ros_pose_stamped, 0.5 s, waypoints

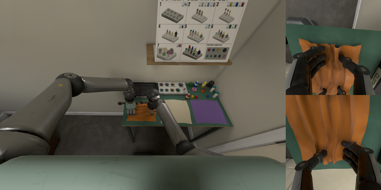R 520 -71 17, 2 -1 -100, 100 -1 2, 43, tips 0 -27 144, 23 29 146, 0 34 147, -23 32 146. L 518 92 17, -2 0 -100, 100 -1 -2, 32, tips 0 23 144, 23 -30 146, 0 -27 146, -23 -27 146. Base. Head 0 54. Camera 127 0 786, 58 0 -81, 0 -100 0
right_pose: {position: {x: 0.5196, y: -0.0714, z: 0.0175}, orientation: {x: 0.710, y: 0.704, z: 0.004, w: 0.010}}
right_gripper: {position: 0.0432}
right_thumb: {thumb_x: 0.0000, thumb_y: -0.0271, thumb_z: 0.1440}
right_index: {index_x: 0.0230, index_y: 0.0289, index_z: 0.1459}
right_middle: {middle_x: 0.0000, middle_y: 0.0338, middle_z: 0.1466}
right_ring: {ring_x: -0.0230, ring_y: 0.0325, ring_z: 0.1461}
left_pose: {position: {x: 0.5179, y: 0.0915, z: 0.0172}, orientation: {x: -0.711, y: -0.703, z: 0.006, w: 0.007}}
left_gripper: {position: 0.0322}
left_thumb: {thumb_x: 0.0000, thumb_y: 0.0230, thumb_z: 0.1437}
left_index: {index_x: 0.0230, index_y: -0.0301, index_z: 0.1463}
left_middle: {middle_x: 0.0000, middle_y: -0.0269, middle_z: 0.1458}
left_ring: {ring_x: -0.0230, ring_y: -0.0271, ring_z: 0.1459}
base: {forward: 0.0000, left: 0.0000, turn_left: 0.000}
head: {pan: 0.001, tilt: 0.948}

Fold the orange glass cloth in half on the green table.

right_pose: {position: {x: 0.5197, y: -0.0711, z: 0.0226}, orientation: {x: 0.710, y: 0.704, z: 0.002, w: 0.009}}
right_gripper: {position: 0.0365}
right_thumb: {thumb_x: 0.0000, thumb_y: -0.0219, thumb_z: 0.1426}
right_index: {index_x: 0.0230, index_y: 0.0248, index_z: 0.1454}
right_middle: {middle_x: 0.0000, middle_y: 0.0279, middle_z: 0.1456}
right_ring: {ring_x: -0.0230, ring_y: 0.0280, ring_z: 0.1456}
left_pose: {position: {x: 0.5194, y: 0.0917, z: 0.0217}, orientation: {x: -0.711, y: -0.703, z: 0.006, w: 0.004}}
left_gripper: {position: 0.0296}
left_thumb: {thumb_x: 0.0000, thumb_y: 0.0194, thumb_z: 0.1433}
left_index: {index_x: 0.0230, index_y: -0.0223, index_z: 0.1460}
left_middle: {middle_x: 0.0000, middle_y: -0.0237, middle_z: 0.1461}
left_ring: {ring_x: -0.0230, ring_y: -0.0238, ring_z: 0.1461}
base: {forward: -0.0001, left: 0.0000, turn_left: 0.000}
